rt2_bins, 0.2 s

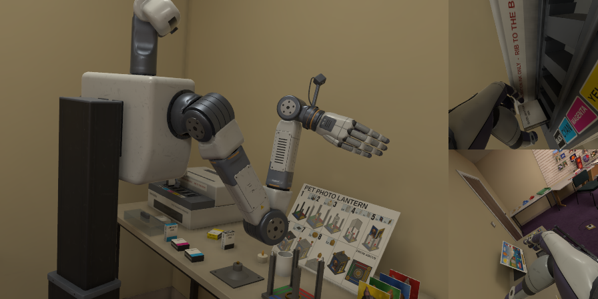R 368 -523 524, 66 -66 -36, -71 -71 0, 96, tips 15 -12 123, 21 106 124, 4 106 125, -13 107 122, -28 104 102. L 726 542 170, 22 82 -53, -97 25 -2, 41, tips 15 -8 124, 15 -85 126, 6 -43 68, -10 -42 59, -22 -40 53. Base. Camera -704 -888 632, 78 61 -15, 63 -78 7

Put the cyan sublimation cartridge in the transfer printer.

0 128 128 128 128 128 128 0 128 128 128 128 128 128 128 128 128 128 128 128 128 128 128 128 128 128 128 128 128 149 128 128 128 128 129 128 128 128 132 128 127 127 129 129 131 128 128 128
